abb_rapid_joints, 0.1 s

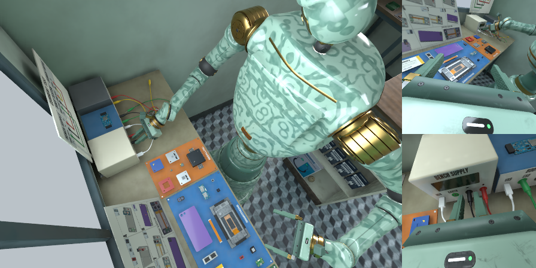R joints 6 27 -24 91 0 -41 -123, 518 -291 53, 83 -5 -56, -5 -100 1, 22. L joints -46 40 25 111 -71 66 -114, 264 330 176, 54 -79 -29, -82 -58 3, 110. Torso joints 479. Base. Camera 536 181 961, -29 -34 -90, -84 54 7
T_ROB_R: MoveAbsJ [5.6,27.1,-24.0,90.7,-0.2,-41.3,-123.5], vmax, fine, tool0;
T_ROB_R: g_MoveTo 22.2;
T_ROB_L: MoveAbsJ [-45.6,40.4,24.7,110.9,-71.1,66.5,-114.4], vmax, fine, tool0;
T_ROB_L: g_MoveTo 110.0;
Set_torso [478.9];
Set_base [0.0,0.0,0.0];

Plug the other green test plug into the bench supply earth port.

T_ROB_R: MoveAbsJ [2.9,32.6,-23.2,97.0,4.9,-42.9,-124.0], vmax, fine, tool0;
T_ROB_L: MoveAbsJ [-45.6,40.4,24.6,111.0,-71.2,66.4,-114.3], vmax, fine, tool0;
Set_base [0.1,0.0,0.0];
